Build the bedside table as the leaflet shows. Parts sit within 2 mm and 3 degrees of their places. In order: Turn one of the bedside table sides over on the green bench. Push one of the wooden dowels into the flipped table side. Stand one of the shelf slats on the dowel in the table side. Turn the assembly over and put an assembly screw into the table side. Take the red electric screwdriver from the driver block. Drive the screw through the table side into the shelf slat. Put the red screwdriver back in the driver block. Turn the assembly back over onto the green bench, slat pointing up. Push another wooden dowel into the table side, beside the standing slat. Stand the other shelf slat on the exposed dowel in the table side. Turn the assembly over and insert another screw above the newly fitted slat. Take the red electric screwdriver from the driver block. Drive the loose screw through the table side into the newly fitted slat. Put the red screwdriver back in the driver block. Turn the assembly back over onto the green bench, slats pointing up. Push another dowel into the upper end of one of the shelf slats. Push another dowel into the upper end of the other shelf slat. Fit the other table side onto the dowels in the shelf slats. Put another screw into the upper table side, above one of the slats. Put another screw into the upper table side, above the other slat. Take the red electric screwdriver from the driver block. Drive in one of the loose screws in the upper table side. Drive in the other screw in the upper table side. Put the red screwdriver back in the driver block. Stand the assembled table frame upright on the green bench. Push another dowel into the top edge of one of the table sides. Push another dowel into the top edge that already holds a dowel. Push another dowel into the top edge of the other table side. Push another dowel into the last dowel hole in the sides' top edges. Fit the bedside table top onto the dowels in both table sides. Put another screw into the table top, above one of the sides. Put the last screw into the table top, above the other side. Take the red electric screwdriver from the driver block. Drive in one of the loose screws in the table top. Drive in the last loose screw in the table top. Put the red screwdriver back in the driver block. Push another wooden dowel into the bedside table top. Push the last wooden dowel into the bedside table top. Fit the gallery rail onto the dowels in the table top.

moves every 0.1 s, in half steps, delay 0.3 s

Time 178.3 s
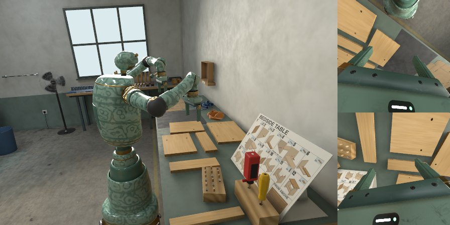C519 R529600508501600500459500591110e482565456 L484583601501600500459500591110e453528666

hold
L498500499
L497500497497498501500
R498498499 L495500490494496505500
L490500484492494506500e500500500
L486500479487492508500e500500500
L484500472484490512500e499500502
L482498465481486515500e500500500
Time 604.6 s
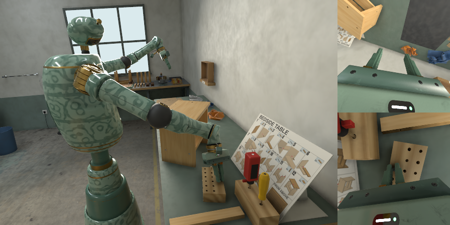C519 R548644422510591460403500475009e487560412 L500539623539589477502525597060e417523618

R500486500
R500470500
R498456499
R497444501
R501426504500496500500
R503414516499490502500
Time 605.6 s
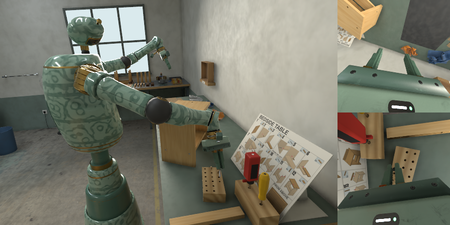C519 R549623425513591460405500469009e488549404 L500539623539589477502525597060e417523618

R511432598501444503500
R509432597501444503500
R508432597502444501500
R503432597501446498500
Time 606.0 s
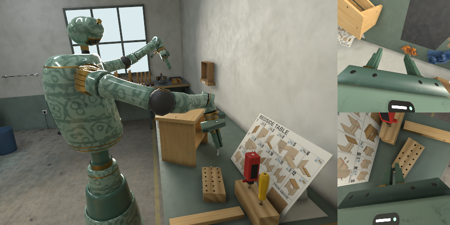C519 R551610442522592468422497438009e491545408 L500539623539589477502525597060e417523618

R501430599501446498500
R499430598499446497500
R497430597499448496500
R492432598499448496500
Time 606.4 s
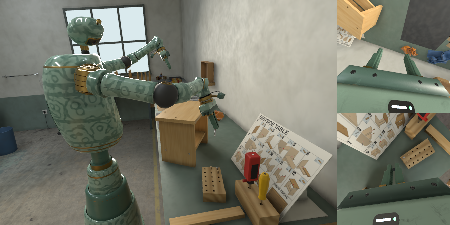C519 R553595464533592480454497411009e494541415 L500539623539589477502525597060e417523618

R488432599500446494500
R482436599500446494500
R472448602501448496500
R464460608502446501500
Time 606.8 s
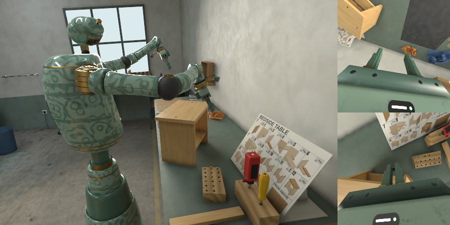C519 R552578488541591496498496400009e498535427 L500539623539589477502525597060e417523618

R455476610501446503500
R449490610503448503500
R443500608503450503500
R441506601503450503500
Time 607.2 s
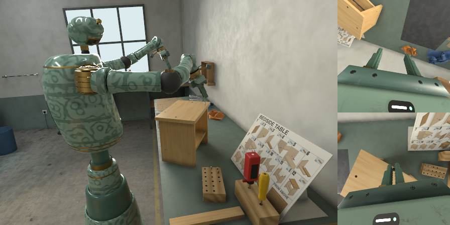C519 R546568511541590513538496408009e499533439 L500539623539589477502525597060e417523618

R448508586503458503500
R459508565503468503500
R477506535502482501500
R493502510
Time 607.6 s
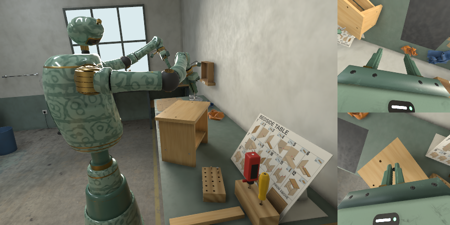C519 R534568534531591529570499428009e497535452 L500539623539589477502525597060e417523618

hold
hold
hold
hold
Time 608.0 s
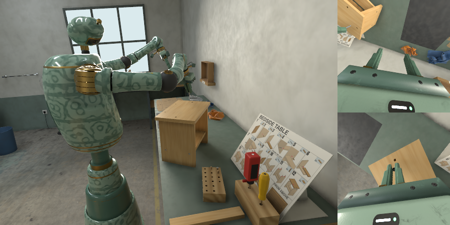C519 R530570541527591533577500436009e496536455 L500539623539589477502525597060e417523618

R499498497
hold
hold
hold
hold
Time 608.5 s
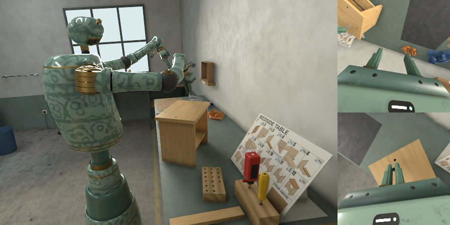C519 R530569541527591533577500436009e496536455 L500539623539589477502525597060e417523618

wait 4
R506504506
R515510513
R519514521502500501500
R520516523
R512518514
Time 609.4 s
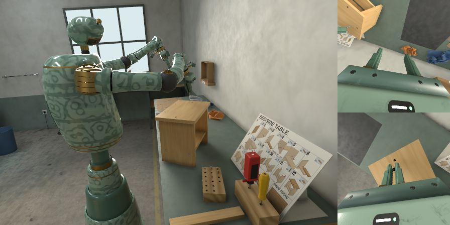C519 R531570541527591532577500436009e495537457 L500539623539589477502525597060e417523618

R505518504
R500520500
R498520499
R498520499
